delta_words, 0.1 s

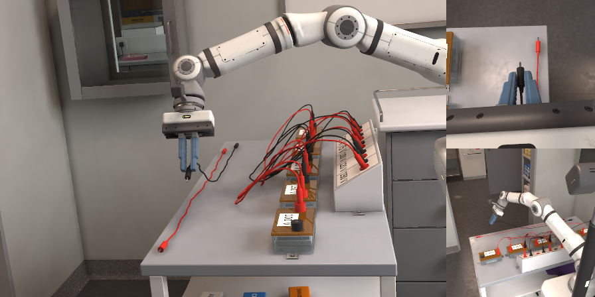R -108 365 1308, -6 84 -54, -99 0 10, 11. Camera 516, -2 25 97, 100 9 0

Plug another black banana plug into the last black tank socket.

R right 25 up 19 near 17 tipaway 10 ccw 2 tipright 1 close 11
